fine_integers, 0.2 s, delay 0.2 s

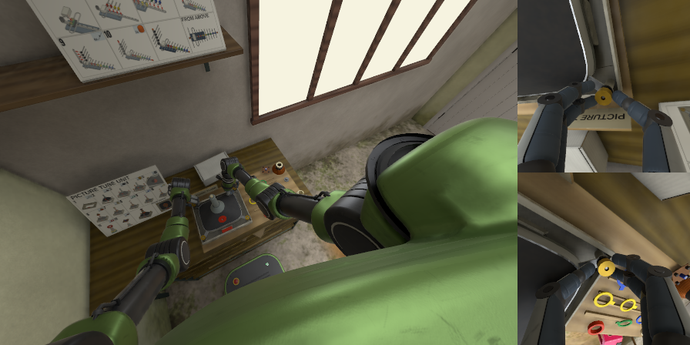R 579 -97 880, 15 -18 -97, 60 -76 24, 22, tips 0 -21 145, 12 20 146, -12 17 146. L 583 151 880, -7 -22 -97, 32 92 -23, 21, tips 0 21 144, 12 -21 147, -12 -15 145. Base. Camera 96 -29 1820, 47 -23 -85, -43 -90 0
57862,-9687,88007,27510,9608,1172,2193,0,-2085,14492,1152,1979,14563,-1152,1656,14627,58344,15093,88022,-5119,-30423,3607,2133,0,2061,14433,1151,-2051,14746,-1152,-1513,14541,0,0,0

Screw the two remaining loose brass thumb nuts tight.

57812,-9759,87982,21496,20479,2301,2129,0,-2097,14501,1152,1998,14576,-1151,1590,14586,58270,15093,88020,9274,-30505,3482,537,0,1750,14337,1151,-2063,14741,-1151,-788,14358,-5,-15,-7
